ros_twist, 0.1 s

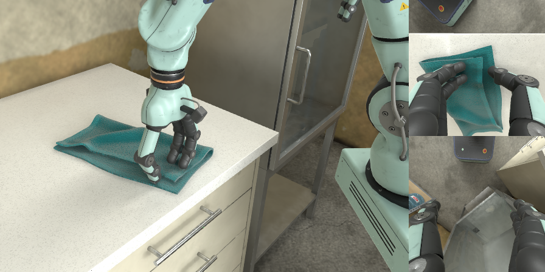R 528 60 1153, 0 0 -100, 0 100 0, 152, tips 0 -92 177, 15 90 178, -15 90 178. L 174 613 937, 0 0 -100, -75 66 0, 46, tips 0 35 176, 15 -33 178, -15 -33 178. Camera -496 635 1417, 85 -12 -52, -10 -99 5

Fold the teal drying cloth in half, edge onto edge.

right_twist: {linear: {x: 0.000, y: 0.000, z: 0.000}, angular: {x: 0.00, y: 0.00, z: 0.00}}
right_gripper: {position: 0.152}
right_thumb: {thumb_x: 0.000, thumb_y: 0.000, thumb_z: 0.000}
right_index: {index_x: 0.000, index_y: 0.000, index_z: 0.000}
right_middle: {middle_x: 0.000, middle_y: 0.000, middle_z: 0.000}
left_twist: {linear: {x: 0.009, y: -0.006, z: -0.002}, angular: {x: -0.05, y: -0.08, z: 0.00}}
left_gripper: {position: 0.035}
left_thumb: {thumb_x: 0.000, thumb_y: -0.074, thumb_z: -0.021}
left_index: {index_x: 0.000, index_y: 0.051, index_z: -0.010}
left_middle: {middle_x: 0.000, middle_y: 0.050, middle_z: -0.011}
